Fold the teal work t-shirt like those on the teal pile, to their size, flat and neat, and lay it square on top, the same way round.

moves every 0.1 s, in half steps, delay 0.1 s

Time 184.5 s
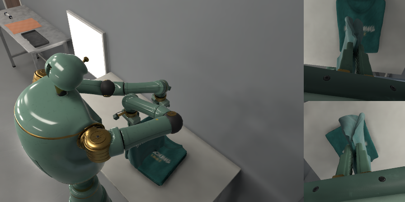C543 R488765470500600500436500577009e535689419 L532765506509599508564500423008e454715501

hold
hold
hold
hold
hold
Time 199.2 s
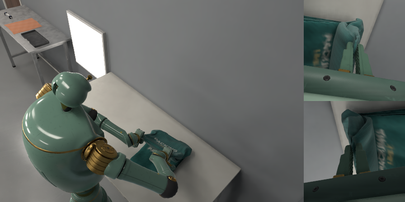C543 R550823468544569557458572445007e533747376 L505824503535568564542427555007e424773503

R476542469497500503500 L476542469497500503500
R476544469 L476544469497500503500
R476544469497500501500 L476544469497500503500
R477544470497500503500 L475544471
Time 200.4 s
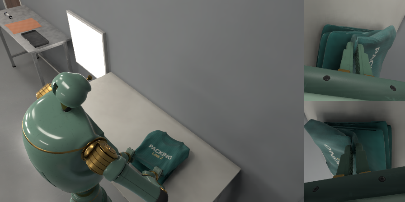C543 R536850449542573554455568442007e524759369 L491851485532572562544431558007e420780488

R491514490 L491514490
R496506494 L495506496
hold
hold
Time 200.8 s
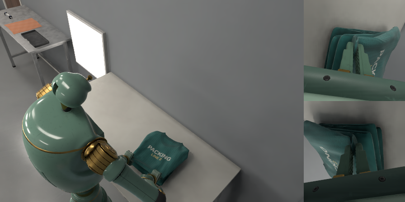C543 R534854447542573554455568442007e522761369 L489854483532572562544431558007e420780486

hold
R500504500 L498504499
R500508500498500499511 L498508499500500500512
R499504502 L502504501
R503496503500500500517 L503498503500500500511
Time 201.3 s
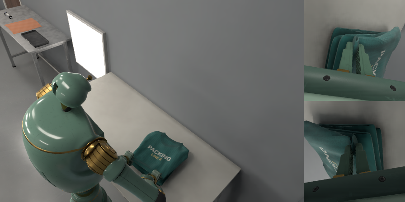C543 R534855447542573554456568442013e521762369 L489855483532572562544431558019e420780485

R504494506 L504494506
R503494503 L502494505
R495490496 L499488497
R490482487 L492484486500500500503
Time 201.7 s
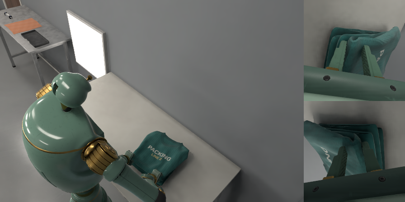C543 R535854448542573554455568442030e522761369 L490855483532572561544431558030e420780486

R484474481 L488476476
R482464476500500500508 L485466473500500500505
R481452478 L486452475
R485440483500500500508e516464470 L488440480500500500508
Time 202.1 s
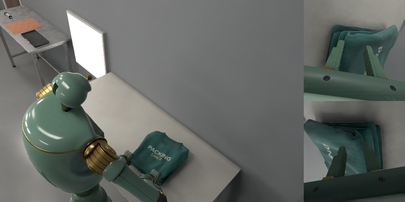C543 R532849444542573553455568442038e523758364 L488850479532572561545432558038e417782486

R491434490499502502500e518460475 L492434488498498499500
R494432493499504504506e518460477 L495434492496494499506
R498436495498510510500 L495438496492490499500
R500442496497516514506 L494442498487486499506
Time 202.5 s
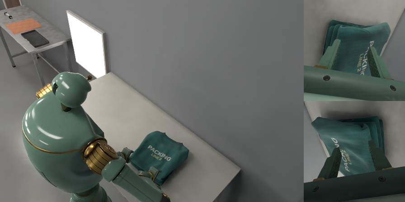C543 R530836442542574552454567442052e526751358 L486837476531574560543433560052e412783486

R501444498494518515500 L496444500483482500500
R501448498494516515500 L496448500483482500500e495502485
R501466498496510511500 L497466501e504498501
L500486500498496499500e513494516
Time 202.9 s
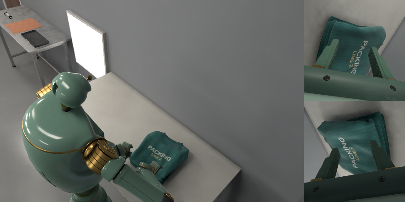C543 R530824441539580545441560446058e529744356 L485825476525580554536440572058e409785484

R500494500499504502506 L499492502498496499506e511496515
R503474499497510507500 L497474501491492501500e498502493
R501460498496514511500 L495462502487488499500e493504480
R501470498 L496472500e500500494
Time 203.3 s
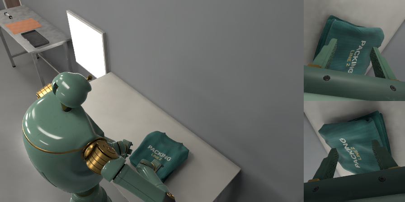C543 R530821440538583542436556448064e529743356 L485821476523582552533443575064e411784485

L498490499498496499500e511494515
R501490498499504504506 L499490502497496501506e510496513
R503472499498510510500 L497472503489490500500e502500490
R501464498498512512500 L495464502487488499500e501502487
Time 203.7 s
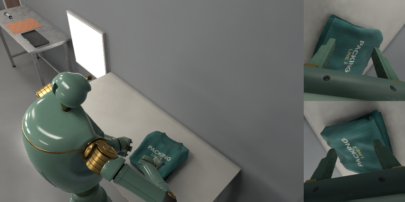C543 R530816440536585539431552450070e530740356 L484817476521584550529446579070e412784486

R498476499497508507500 L496476500492492499500e511494515
R501492498 Le524486544
L502498501e529478557
L502500501500500500500e535472559
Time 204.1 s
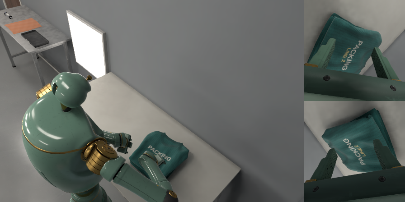C543 R530811440534587535425548453070e531738355 L484812476519587545525451584070e414783488

R498500499 Le539466560
L500500500e543460562
Le550450560
Le553440557
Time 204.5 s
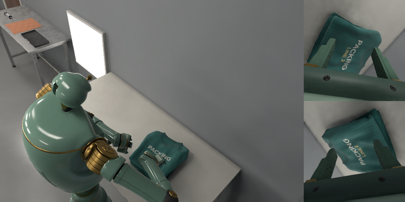C543 R530811440534587535426548453070e531738355 L484812476519587546524451583070e422776501

L500498500e556432554
L501498498e559424547
L501498496498502499500e563418537
Le560414528
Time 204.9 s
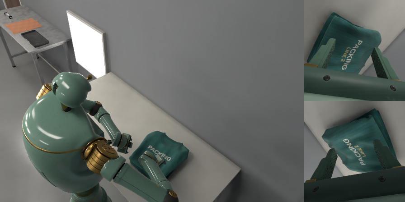C543 R530812440534587535426548453070e531738355 L484812476519587546524450583070e433763511

R500494500499502502506 L498496499496498500506e553416518
R503476499499508508500 L497478501491492501500e531436521
R503460497497514514505 L494458504485486501505e508456529
R506450496494518515500 L491450507480484501500
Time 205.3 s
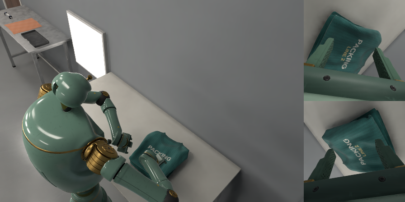C543 R531810439533588534423546455076e532737355 L484811477519588545522452585076e443747516

R505450498493518517506 L490450509480484501506
R505452498493518517500 L490452509481482499500
R508454497493518517505 L492454510481482499505
R510456497493518517500 L491456512481484499500
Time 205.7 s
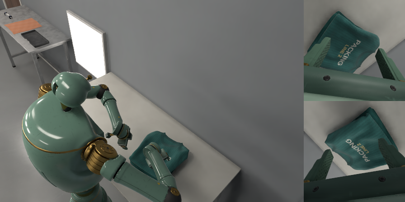C543 R532800439526593526414535464087e534731356 L482800478514593534512464593087e441740524

R509458499493518517505 L490456513483484500505
R511458500493520517500 L490458515483482500500
R511460500495518517504 L489460517483482500505
R513462501495518517500 L489462517481482499500
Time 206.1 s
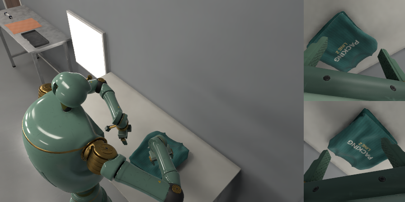C543 R534791438518597519406522474097e536727357 L480791481511597523500477597097e438734531

R513464501494518515505 L490462520483484500504e468490533
R516464504494518515500 L489466522483484500500
R516468504494518515500 L489468522483484500503
R516474504494516515500 L490472520486486499500
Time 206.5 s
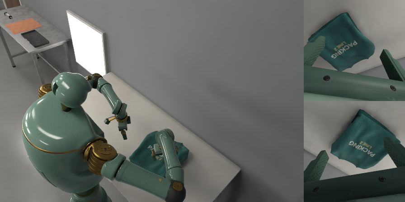C543 R537783439509599514401510487106e537723359 L478784485510599512487489599106e431732538

R512480502496512511504 L493478519487488499500
R510484502496508509500 L494484515491490501500
R508488501498506506500 L496490509494494500500
R504494500499504504500 L498494506
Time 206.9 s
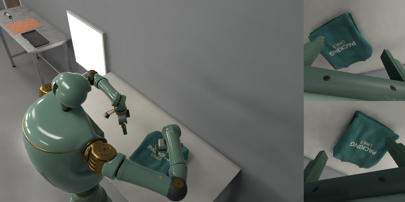C543 R540779439501599510400501496110e538721361 L476779489509600503478499598109e425730542

L497498501
hold
hold
B500500501
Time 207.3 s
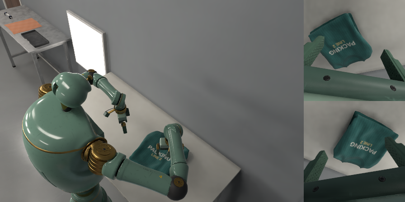C543 R541778439499600509400500497110e539721362 L476778489510600502478500597109e424729543

B500500509
B501499522
B501499537
B502499551
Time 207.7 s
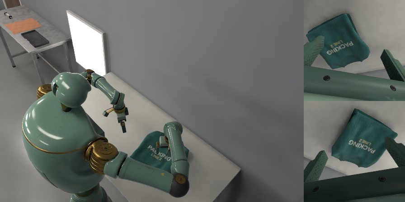C543 R540778444499600509400500493110e541721365 L474778491510600503474500596109e421729543

B502498562
B502498570
B502498574
B503498576
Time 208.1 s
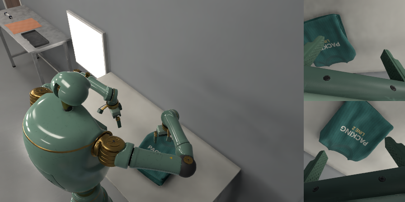C543 R536778466497600509403500475110e550721386 L462778500509600504456500590109e402729541

B503498573
B502498568
B502498559
B502499548
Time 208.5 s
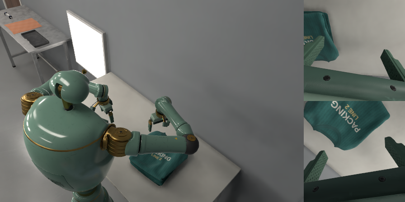C543 R527778489496600508410499456110e557721415 L448778508508600506439500579109e380729535

B501499534
R500500500 B500500518
hold
hold
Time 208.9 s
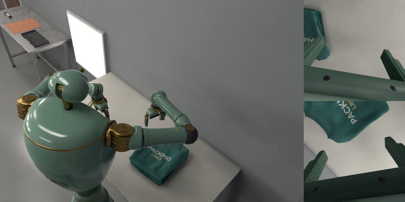C543 R522778498495600508414500448110e559721429 L442778509507600507433500574109e370729530

hold
hold
hold
hold
hold
